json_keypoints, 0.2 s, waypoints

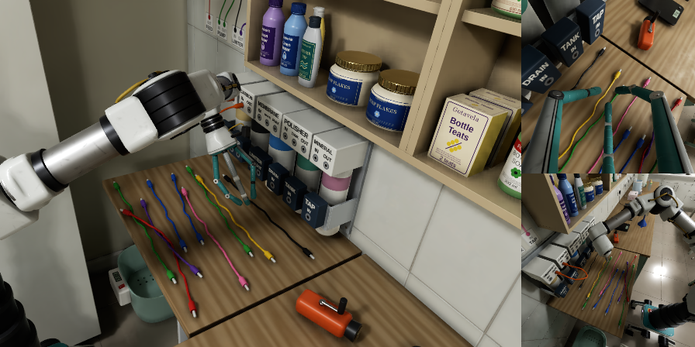R 636 -177 126, 19 -53 -83, -98 -13 -13, 31, tips 0 -22 199, 19 11 199, -18 11 200. Base. Camera 126 -899 780, 51 67 -54, 82 -57 8
{"arm": {"points": [613.6, -113.0, 225.3, 660.7, -173.1, 129.3, 611.0, -179.9, 122.5], "thumb": [0.0, -21.7, 199.3], "index": [19.0, 11.1, 199.3], "middle": [-18.4, 11.0, 199.7]}, "base": [0.0, 0.0, 0.000]}

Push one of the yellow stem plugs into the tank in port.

{"arm": {"points": [647.6, -183.1, 157.8, 672.0, -261.3, 66.5, 621.9, -254.5, 61.4], "thumb": [0.0, -21.2, 199.2], "index": [18.9, 11.2, 199.0], "middle": [-18.3, 11.0, 199.7]}, "base": [0.0, 0.4, 0.000]}
